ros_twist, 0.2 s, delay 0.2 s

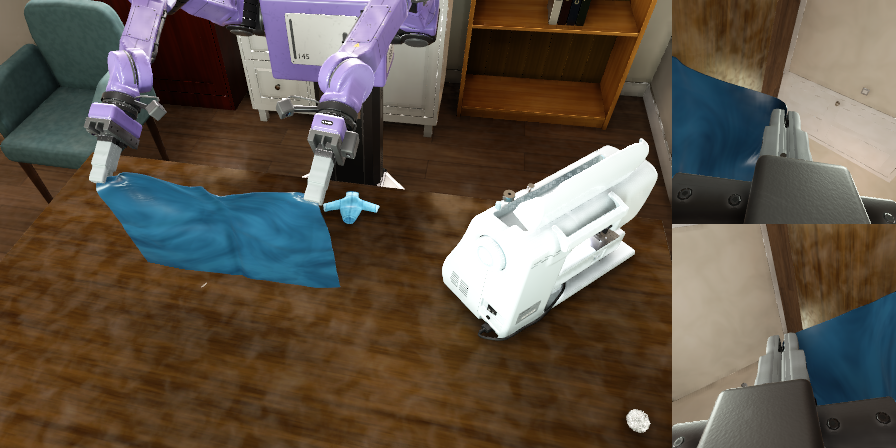R 805 -230 324, 87 0 -49, -49 0 -87, 4. L 801 172 341, 87 -8 -48, 49 5 87, 2. Camera 1359 384 923, -64 -21 -74, -24 97 -7

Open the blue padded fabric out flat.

right_twist: {linear: {x: 0.008, y: 0.003, z: -0.152}, angular: {x: 0.00, y: 0.14, z: 0.00}}
right_gripper: {position: 0.006}
left_twist: {linear: {x: 0.031, y: 0.002, z: -0.128}, angular: {x: 0.04, y: 0.06, z: 0.00}}
left_gripper: {position: 0.000}
